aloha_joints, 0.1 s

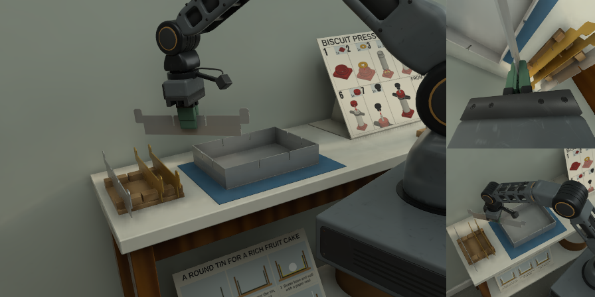R joints -17 36 84 -1 61 -13, 558 146 133, -1 -2 -100, -49 87 -1, 1. Torso joints 500. Base. Camera -149 638 374, 73 -60 -34, -66 -75 -8
[-0.289, 0.621, 1.474, -0.014, 1.060, -0.220, 0.02, 0.500, 0.000, 0.000, 0.000]

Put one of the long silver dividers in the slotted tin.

[-0.240, 0.587, 1.533, -0.023, 1.038, -0.416, 0.00, 0.500, 0.000, 0.000, 0.000]
